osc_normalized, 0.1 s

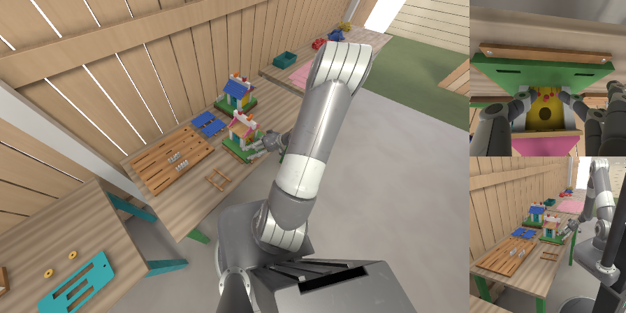R 544 -101 64, 54 47 -70, -62 78 5, 39, tips 0 -32 176, 30 113 167, 0 31 178, -30 109 168. Base. Camera 9 142 813, 53 -11 -84, -20 -98 0

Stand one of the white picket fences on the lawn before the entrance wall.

[-0.084, -0.025, 0.073, -0.118, 0.011, 0.102, -0.14, 0.000, -0.030, 0.001, 0.000, 0.013, -0.010, 0.000, 0.033, 0.001, 0.000, 0.013, -0.010, 0.000, 0.000, 0.000]
